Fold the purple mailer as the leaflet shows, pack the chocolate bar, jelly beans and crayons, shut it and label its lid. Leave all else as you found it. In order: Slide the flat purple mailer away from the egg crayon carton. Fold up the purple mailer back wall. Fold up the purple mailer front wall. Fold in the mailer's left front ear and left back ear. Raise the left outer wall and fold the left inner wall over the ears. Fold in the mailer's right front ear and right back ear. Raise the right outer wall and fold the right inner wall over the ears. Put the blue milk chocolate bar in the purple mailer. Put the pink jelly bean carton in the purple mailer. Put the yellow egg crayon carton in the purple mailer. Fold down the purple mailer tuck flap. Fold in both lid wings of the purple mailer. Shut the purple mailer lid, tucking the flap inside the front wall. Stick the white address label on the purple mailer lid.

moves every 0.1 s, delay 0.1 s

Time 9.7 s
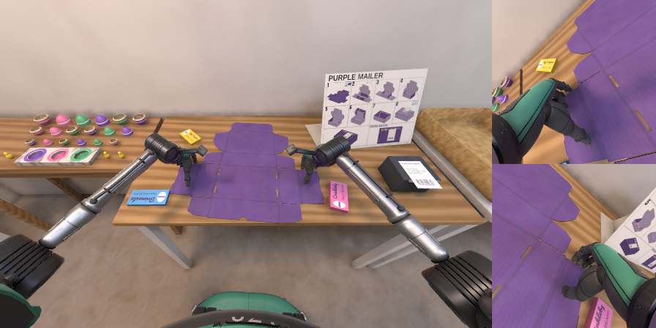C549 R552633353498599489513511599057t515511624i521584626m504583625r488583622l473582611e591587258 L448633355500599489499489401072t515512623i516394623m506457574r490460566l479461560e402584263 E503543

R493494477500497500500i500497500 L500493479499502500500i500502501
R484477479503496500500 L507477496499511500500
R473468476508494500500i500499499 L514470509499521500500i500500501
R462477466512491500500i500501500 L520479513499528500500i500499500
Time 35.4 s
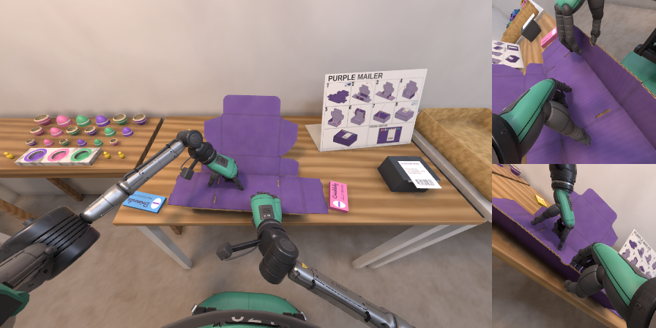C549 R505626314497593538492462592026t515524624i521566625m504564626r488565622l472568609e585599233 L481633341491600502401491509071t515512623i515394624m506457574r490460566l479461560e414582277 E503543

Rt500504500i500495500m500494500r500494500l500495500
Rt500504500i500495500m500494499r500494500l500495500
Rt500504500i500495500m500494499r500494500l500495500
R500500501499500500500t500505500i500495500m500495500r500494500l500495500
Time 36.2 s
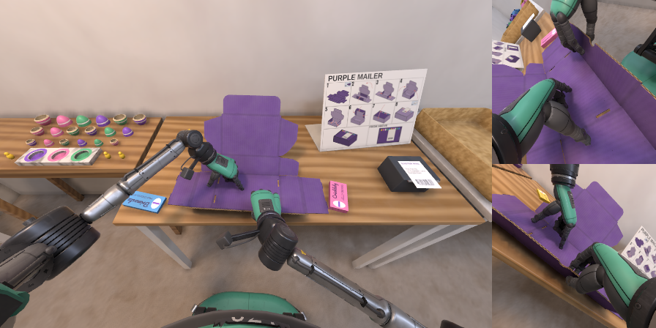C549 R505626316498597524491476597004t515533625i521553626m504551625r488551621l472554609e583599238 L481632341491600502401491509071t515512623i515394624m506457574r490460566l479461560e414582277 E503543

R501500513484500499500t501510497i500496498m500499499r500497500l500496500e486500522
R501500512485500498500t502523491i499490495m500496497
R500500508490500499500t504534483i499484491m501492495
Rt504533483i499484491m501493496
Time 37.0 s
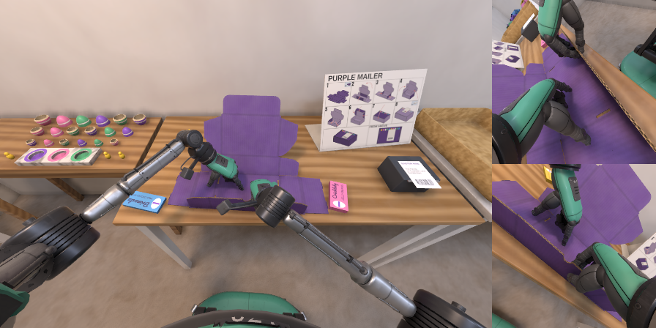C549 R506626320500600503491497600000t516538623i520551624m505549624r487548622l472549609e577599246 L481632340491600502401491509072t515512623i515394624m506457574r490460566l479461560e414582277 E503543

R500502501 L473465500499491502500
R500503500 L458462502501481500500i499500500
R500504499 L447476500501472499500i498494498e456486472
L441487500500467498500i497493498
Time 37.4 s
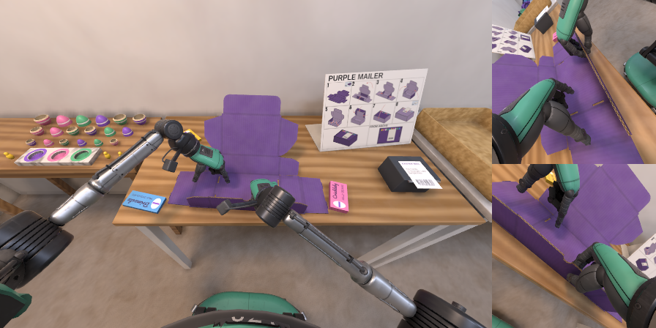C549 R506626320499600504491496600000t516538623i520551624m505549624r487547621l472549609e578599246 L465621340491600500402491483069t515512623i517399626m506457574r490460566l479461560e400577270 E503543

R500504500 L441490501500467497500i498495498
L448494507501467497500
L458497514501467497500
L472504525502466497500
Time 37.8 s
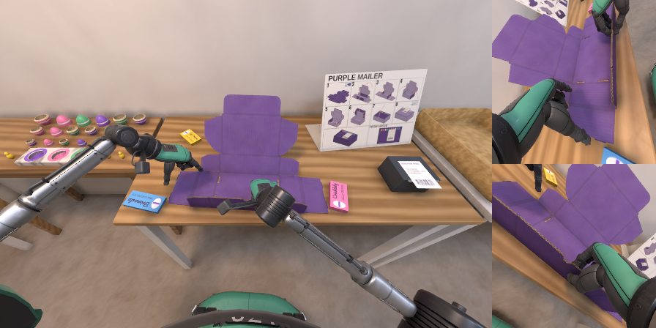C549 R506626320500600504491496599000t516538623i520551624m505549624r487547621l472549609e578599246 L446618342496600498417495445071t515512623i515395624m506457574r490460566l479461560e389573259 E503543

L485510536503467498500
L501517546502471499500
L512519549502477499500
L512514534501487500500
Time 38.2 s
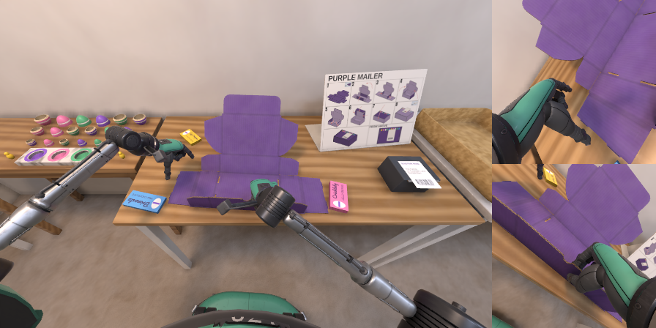C549 R506626320500600504491496599000t516538623i520551624m505549624r487547621l472549609e578599246 L443623360501600499452500413071t515512623i515394624m506457574r490460566l479461560e395578263 E503543

L506506514
L502501502501499501500
hold
hold
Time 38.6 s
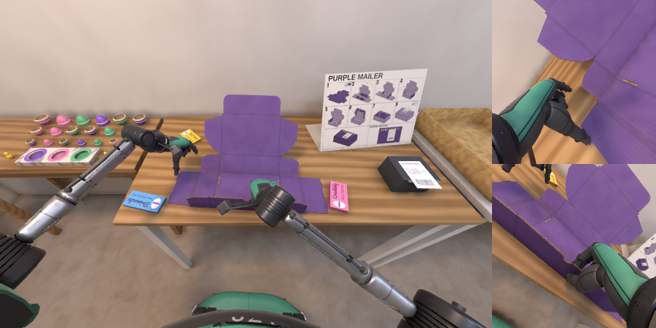C549 R506626320500600504491496600000t516538623i520551624m505549624r487547621l472549609e578599246 L444625363500600500456500410071t515512623i515394624m506457574r490460566l479461560e398579265 E503543

Rt503531485m499491495r501497499
hold
L500501501
Rm503493496r501496498
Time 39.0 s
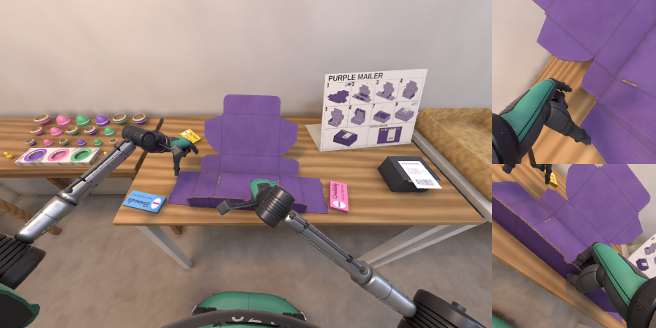C549 R506626320499600504491496599000t515538623i520551624m502548624r488547621l472549609e578599246 L444625363500600500456500410071t515512623i515394624m506457574r490460566l479461560e398579265 E503543

L500500501
L500500501
hold
Rm500491495
hold
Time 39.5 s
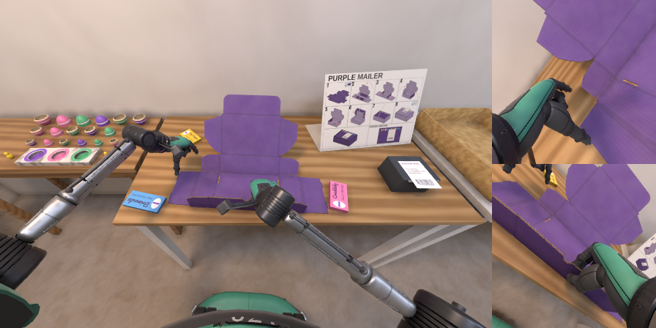C549 R506626320499600504491496600000t516538623i520551624m505549624r488547621l472549609e578599246 L444625364500600500456500410071t515512623i515394624m506457574r490460566l479461560e398579265 E503543

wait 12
Rt502530485
hold
hold
hold
hold
hold
hold
L518501500
L533501496
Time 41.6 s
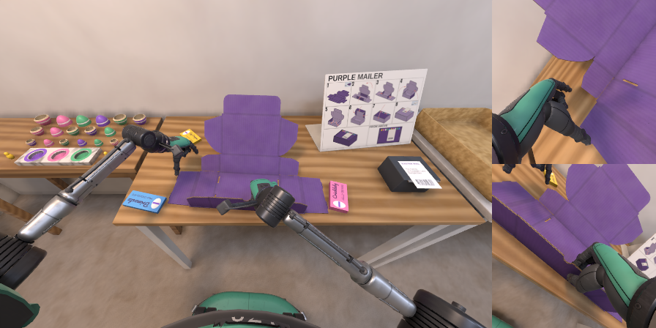C549 R506626320500600504491496600000t515538623i520551624m504549624r488547621l472549609e578599246 L446625364500600500456500410071t515512623i515394624m506457574r490460566l479461560e399580266 E503543

L529501477500501500500
L514500460
L513501456500502500500
L524503462498504500500
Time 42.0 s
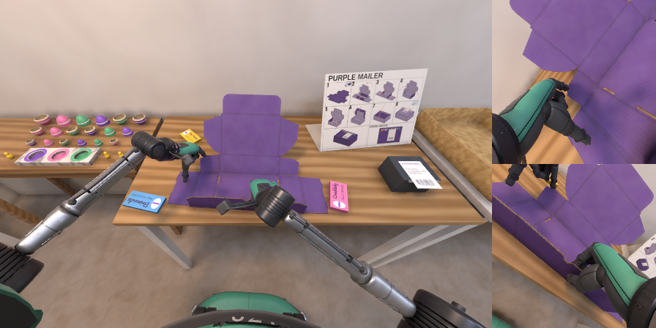C549 R506626320499600504491496600000t515538623i520551624m504549624r488547621l472549609e578599246 L454624353500600502455502410074t515512623i511389621m506457574r490460566l479461560e398581262 E503543

L536507474497506500500i505507504
L534502489499506500500i504504502
L505500488499505500500i504503501
L472500479499502500500
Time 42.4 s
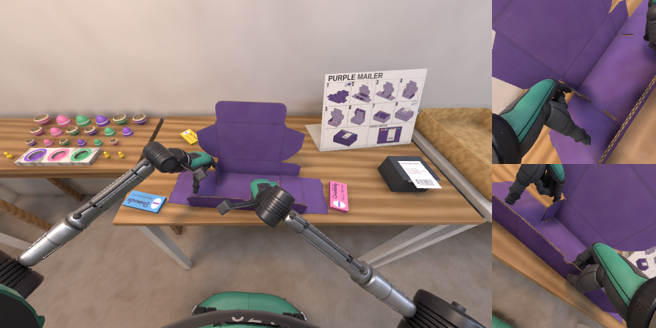C549 R505626320499600504491496600000t515538623i520551624m504549624r488546621l472549609e577599246 L466625344501600501450501414070t515512623i514397625m506457574r490460566l479461560e398584258 E503543

L462500471500490500500i502498500
L474500469500476500500i500495498
L495501480499463501500i498494498
L509501498499456501500
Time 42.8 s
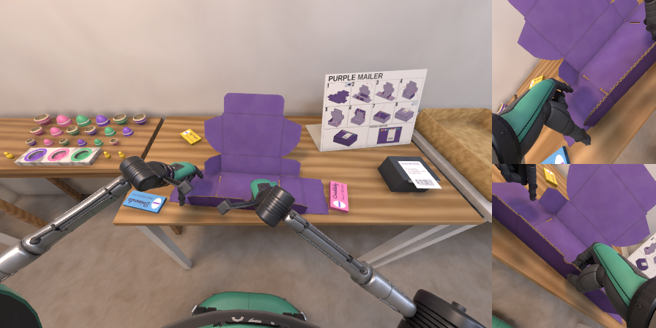C549 R506626320500600504491496600000t515538623i520551624m504549624r488546621l472549609e578599246 L455625332501600500476500403071t515512623i517396624m506457574r490460566l479461560e391581246 E503543

L511500521500457500500
L509499536500464500500
L512499533500482501500
L520499521500500501500
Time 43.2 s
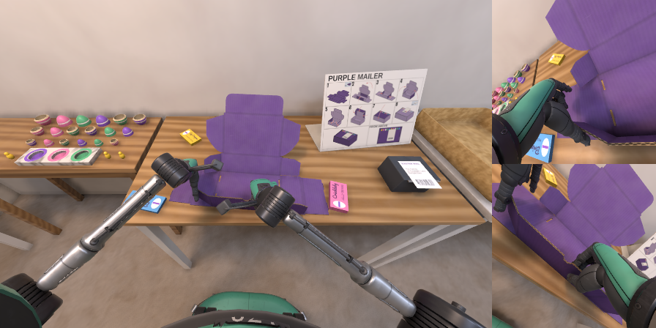C549 R506626320499600504491496600000t516538623i520551624m504549624r488546621l472549609e578599246 L459625342501600500523500403072t514513623i515394624m506457574r490460566l479461560e409593254 E503543

L526500506500513501500
L530500496500520500500
L532503491498520500500t502499500
L530505494497516500500
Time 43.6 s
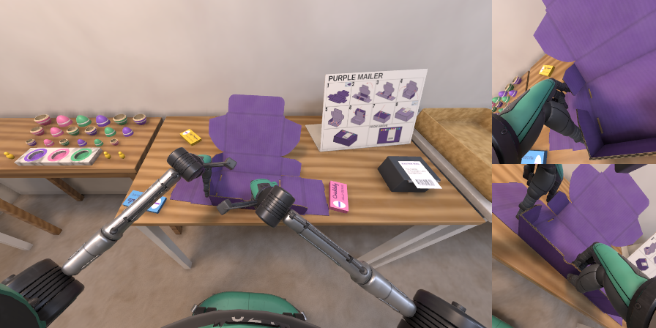C549 R506626320500600504491496600000t516538623i520551624m504548624r488546621l472549609e578599246 L469625343500600500503500400071t514512623i515394624m506457574r490460566l479461560e411593257 E503543

Ri499481490r500498499 L529509497494509500500
L527512500493503500500t505502500
L526511500494500500500t508503500
L523509500495499500500t507504499
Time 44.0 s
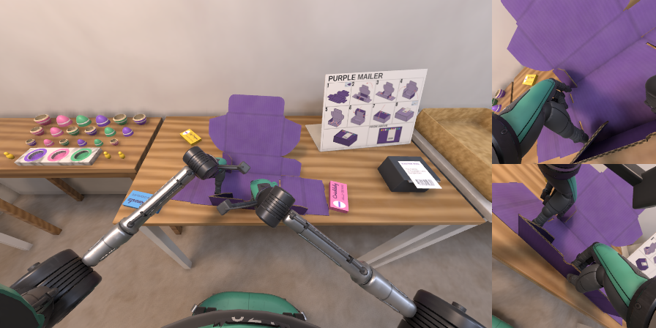C549 R506626320500600504491496600000t516538623i521551624m504548623r488545621l472549609e578599246 L480629341499600492491492401069t513510623i514394624m506457574r490460566l479461560e416594261 E503543

L514505500i502500500
L505502500499500500500t502503499
L500500500t502503499
Li501498500
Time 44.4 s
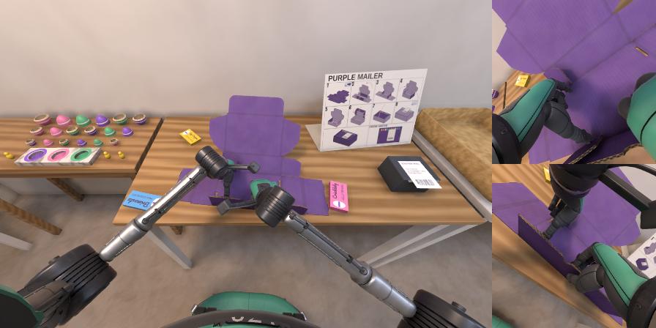C549 R506626320499600504491496600000t516538623i521551624m504548623r488545621l472549609e578599246 L485630341499599488491488401069t518511623i516396624m506457574r490460566l479461560e422595264 E503543

hold
Lt501503498i500498499
Lt500503498
Lt500501499
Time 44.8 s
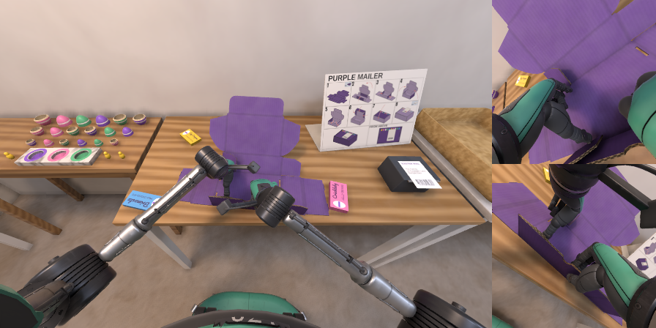C549 R506626320499600504491496600000t516538623i521551624m504548623r488545621l472549609e578599246 L484630341499599488491488401069t519511623i516397625m506457574r490460566l479461560e422595264 E503543

Lt496499500
Rt501530485 Lt498499500i499495498
Lt496498500i499494498
Lt499499500i499493497
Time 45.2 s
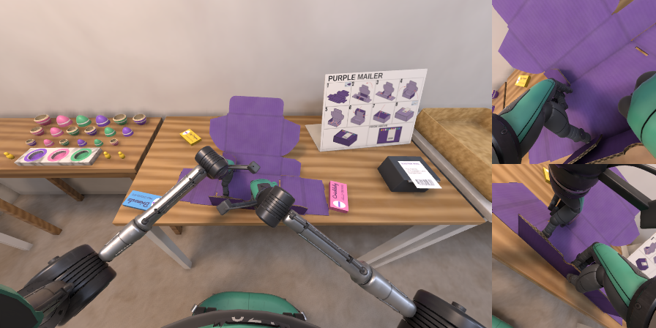C549 R506626320499600504491496600000t516538623i521551624m504548623r488545621l472549609e578599246 L485630341499599488492488401067t516509622i515397624m506457574r490460566l479461560e422595264 E503543

Lt498499500
Lt503500500
Lt501500500
Lt503500500
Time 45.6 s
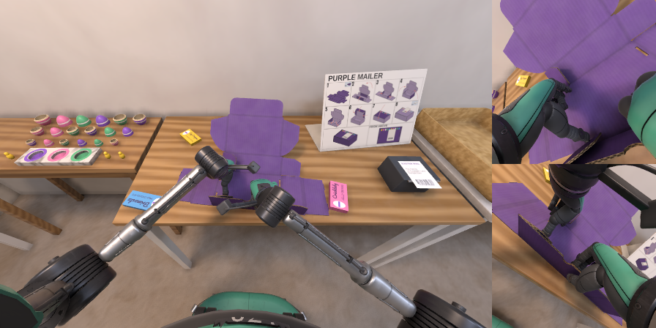C549 R506626320499600504491496600000t516538623i521551624m504548623r488545621l472549609e578599246 L484630341499599488492488401067t516508623i515395624m506457574r490460566l479461560e422595264 E503543

Li501495498
Lt498500500
Lt500501500
L498490499t499493502i500504501e495497503
L495469494499502500500t499489502i500511502e491493506
L489454493499504500500t499488501i500512501
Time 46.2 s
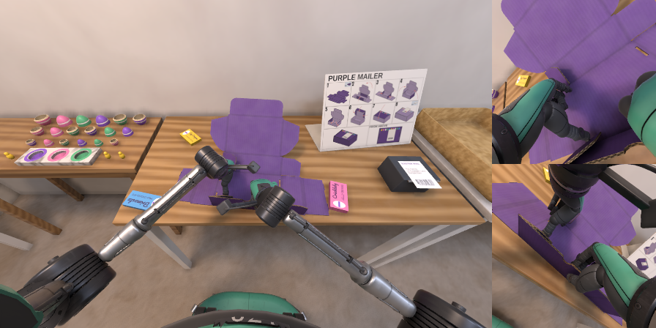C549 R506626320499600504491496600000t516538623i521551624m504548623r488545621l472549609e578599246 L484629340499599488492488401064t517506623i515396624m506457574r490460566l479461560e421594264 E503543

L480453498500507500500t499492500i500507499
L470461503502511499500t500494499i500503498
Rt500530486 L458473504504514499500i500506499
R500500501497500500500 L449486502504516497500t500496500i500505500
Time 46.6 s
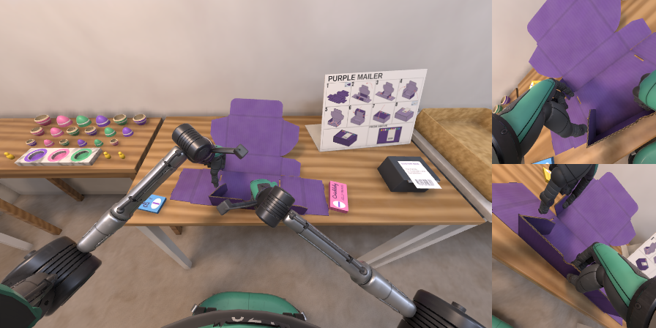C549 R506627320499600504491496600000t516538623i521551624m504548623r488545621l472549609e577599246 L476611339498599490482489402044t515493625i515410625m506457574r490460566l479461560e413590266 E503543

R501493505492500500500 L441497501502516493500t500497500i500506500
R501486508487500501500 L437502502499515490500t500495500i500504500l500499499
R501482509485500502500 L436504503499515488500t501482498i501518499m500500498r500499498l500499498
R501482510485500502500 L438508502498516487500t500499500i500503500m500499500r500499500l500500499
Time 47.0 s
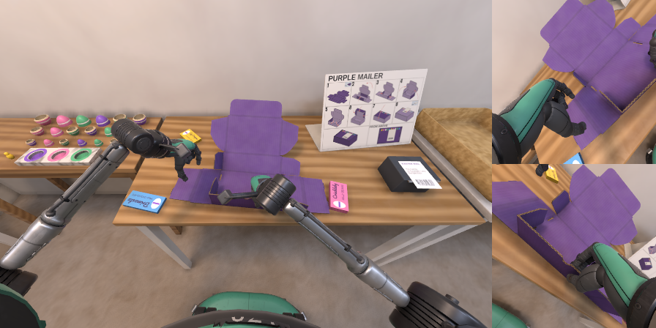C549 R506623322498600491491509599000t516537624i521551624m504548624r488545621l472549609e574598252 L450609340506599492458495410035t515487624i515417625m506457574r490460566l479461560e392580252 E503543

R502482511486500501500 L440514499495516486500t499504500i499498500m500500501
R502483512486500501500 L446523495492516484500i499492500r500500501
R501484513486500501500e488488527 L455535491488516482500
R501485512486500502500e494484528 L470541490488514484500
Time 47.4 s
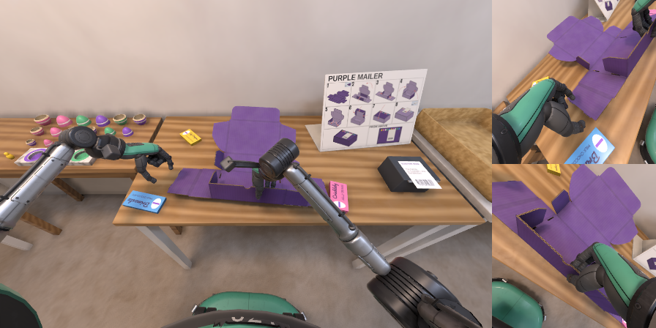C549 R507616325496596474491526596000t516537624i521550624m504548624r488546621l472549609e569596260 L429614340521596483440499420034t515487624i515419625m506457574r490459566l478461559e388577248 E503543

R502487511488500501500e499483527 L489539492492509490500
R502491508491500501500e501486520 L508529494496504496500
R501495504e501492510 L525515495498502499500
R500502498502500500500e506498500 L528504496
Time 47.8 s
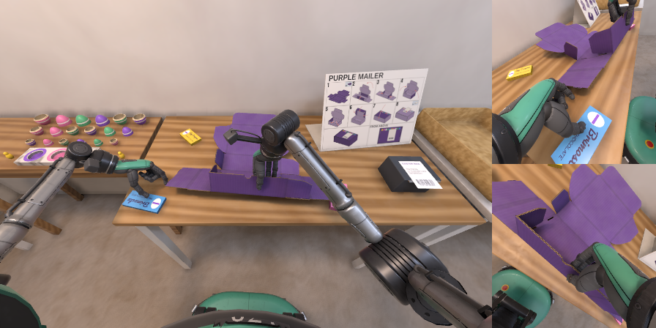C549 R507611328495590457490542590000t516537624i521550624m504548624r488545621l472549609e567589270 L423629335534588468430501429035t515488624i515418625m506457575r490460566l478461559e393580253 E503543

R499513489508501498500e514505489 L517499497501501500500
R496521484512501497500 L510497497503503498500
R495525483515502497500t501531484r500499500 L506495499505503497500i502496500
R495526484516502497500 L505495498508503497500
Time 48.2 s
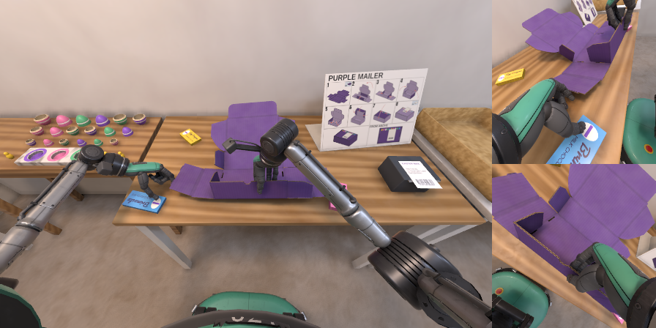C549 R507616325498595468493532594000t515537624i521550624m504548623r488545620l472549609e573592265 L431629335535589469428504431034t515488624i514420625m506457575r490460566l478461559e394582252 E503543

R496526486515502498500 L506493497511503498500i503496501
R497521490512502498500 L512491496513500499500
L522489493515493501500
R498503498502500500500 L530487490515487502500
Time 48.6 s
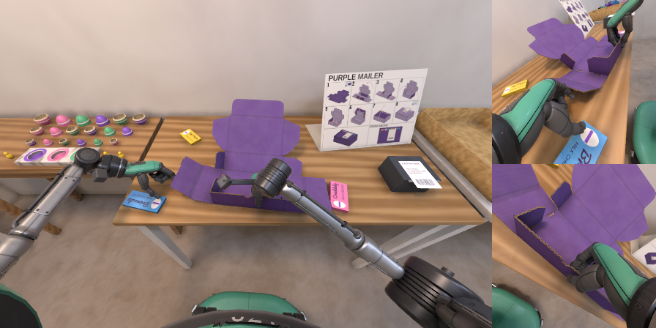C549 R506626321501599486497514599000t515537624i521550624m504548624r487546621l472549609e577595257 L434626334537591483428516432036t515488624i516417626m506457575r490460566l478461559e393584243 E503543

L535481488514485502500e502506457
L537476489512484502500e505506462
L539475490511482503500i500501499e510508468
L542478490510481502500i499501499e520515472
